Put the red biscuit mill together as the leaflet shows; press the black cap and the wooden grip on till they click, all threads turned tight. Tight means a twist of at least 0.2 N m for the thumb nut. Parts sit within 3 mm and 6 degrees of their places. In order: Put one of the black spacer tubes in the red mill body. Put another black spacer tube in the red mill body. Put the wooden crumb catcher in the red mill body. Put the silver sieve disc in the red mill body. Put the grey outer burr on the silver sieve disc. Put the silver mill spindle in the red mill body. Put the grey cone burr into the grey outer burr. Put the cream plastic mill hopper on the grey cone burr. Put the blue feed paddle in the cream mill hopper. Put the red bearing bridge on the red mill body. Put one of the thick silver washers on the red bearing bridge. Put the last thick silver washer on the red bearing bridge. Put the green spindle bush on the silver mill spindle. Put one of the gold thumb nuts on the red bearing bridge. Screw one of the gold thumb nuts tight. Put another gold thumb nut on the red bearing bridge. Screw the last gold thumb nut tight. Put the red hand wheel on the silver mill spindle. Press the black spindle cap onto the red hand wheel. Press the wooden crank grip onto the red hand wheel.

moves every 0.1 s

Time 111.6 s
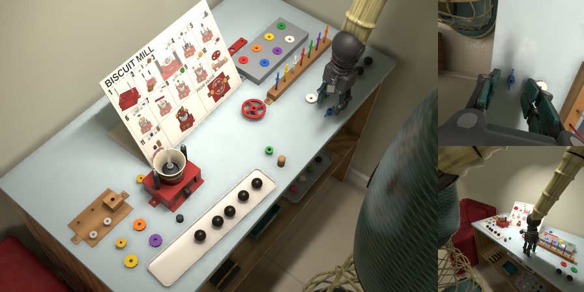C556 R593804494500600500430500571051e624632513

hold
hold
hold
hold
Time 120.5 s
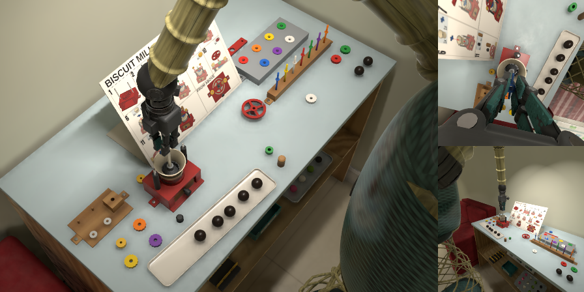C556 R475768430500600500577500437013e538603423

R501500499
R501499499
hold
hold
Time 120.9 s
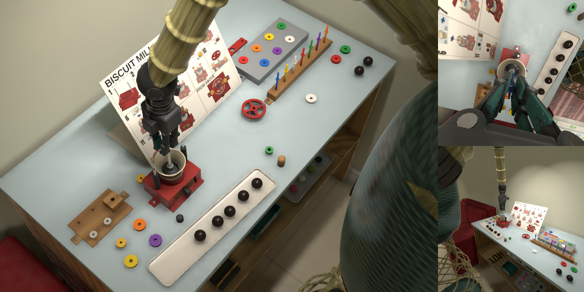C556 R475767430500600500577500437013e539603423

hold
hold
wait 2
R502501499500506500500
R502502500500511500500
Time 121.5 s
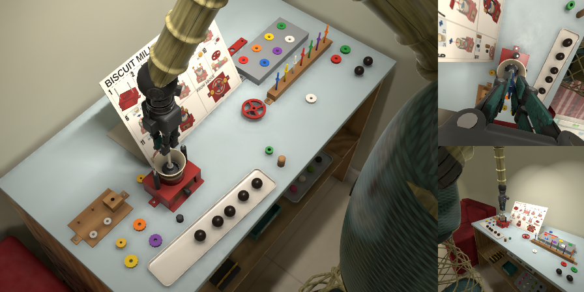C556 R476767430500600500575500434013e539603423

R502503499500508500500
R501505498
R501506498
R500507499
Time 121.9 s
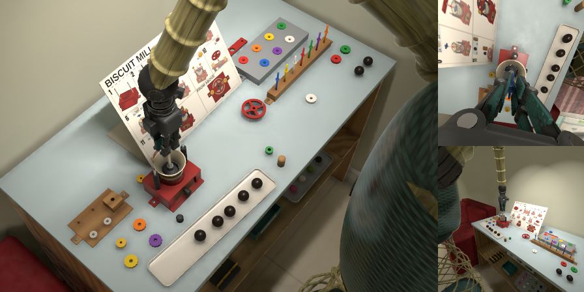C556 R476770430500600499570500429013e537604422

R500509499
R501511498
R501513498501500500500
R501513499
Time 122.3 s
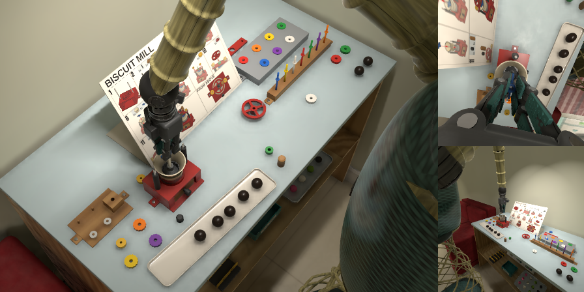C556 R476774430500600500570500429013e535607422

R500508499
hold
hold
R501500498
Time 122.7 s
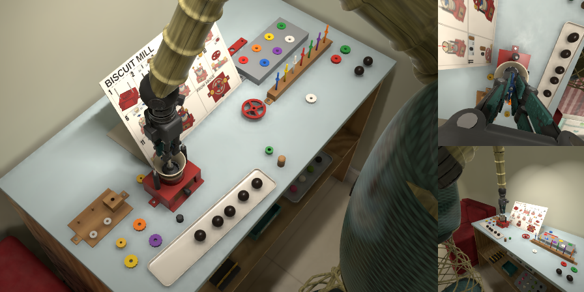C556 R476776430500600500570500429013e534609422

hold
hold
R501510499
R501520499
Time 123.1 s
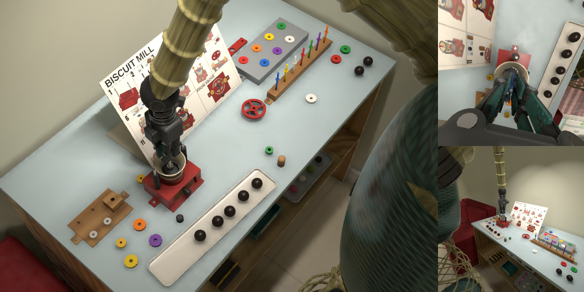C556 R476777430500600500570500429013e533610422

R501525499
R500524498
R501519498
R502513498
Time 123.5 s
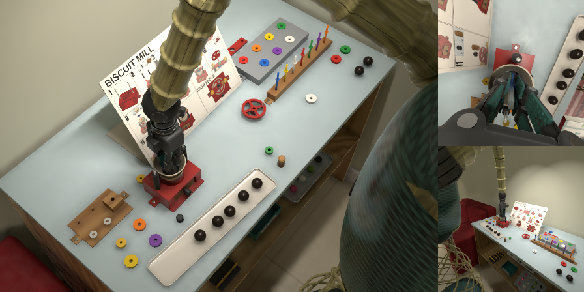C556 R476787430501600500570500429013e528617423

R501506499
hold
hold
hold
R500500498500500500510
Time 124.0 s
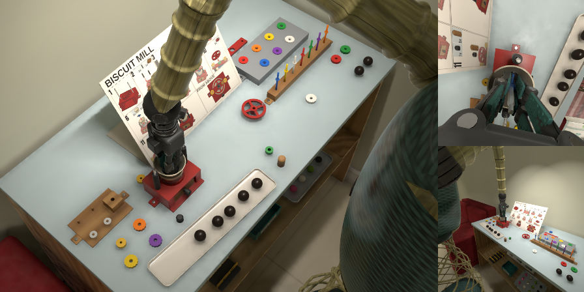C556 R476789430500600500570500429013e527618423

R500500498500500500508
hold
hold
hold
hold
